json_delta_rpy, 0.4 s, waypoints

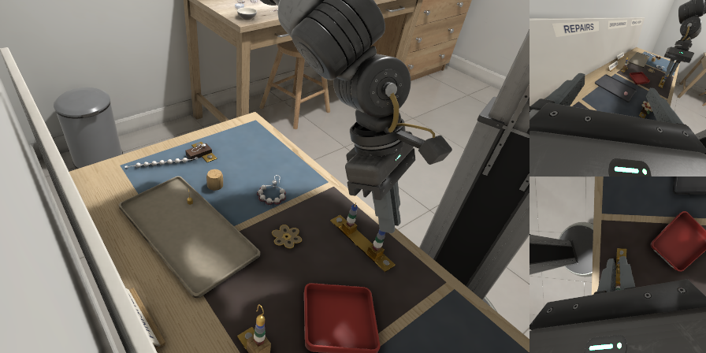R 402 -108 83, 0 37 -93, 100 0 0, 9. L 604 259 214, 24 -94 -24, -97 -23 -7, 110. Base. Camera 842 -10 507, -61 -46 -65, -63 77 4

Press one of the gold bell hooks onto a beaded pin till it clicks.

{"right": {"position": {"x": 0.1, "y": -0.1, "z": -8.0}, "grip": 0.00}, "left": {"position": {"x": -0.1, "y": 0.0, "z": 0.0}}, "base": {"forward": 0.1, "left": 0.0, "turn_left": 0.0}}
